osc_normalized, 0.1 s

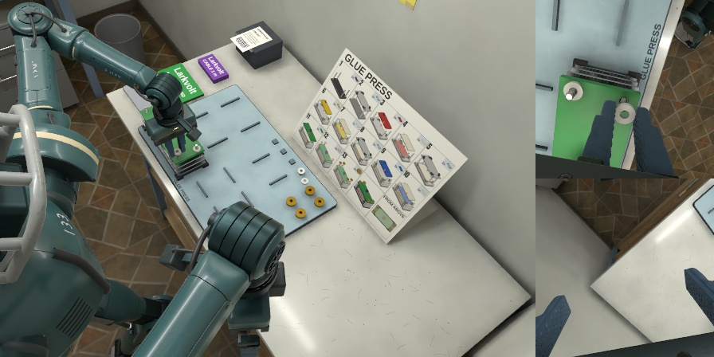R 404 -102 437, 0 0 -100, 0 100 0, 110. L 252 408 124, 0 0 -100, -87 -50 0, 19. Base. Camera 394 -297 1054, 7 54 -84, 100 -8 4

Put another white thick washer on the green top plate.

[0.000, 0.000, 0.000, 0.000, 0.000, 0.000, -1.00, 0.000, -0.001, -0.029, 0.000, 0.000, 0.000, 0.77, 0.000, 0.000, 0.000]
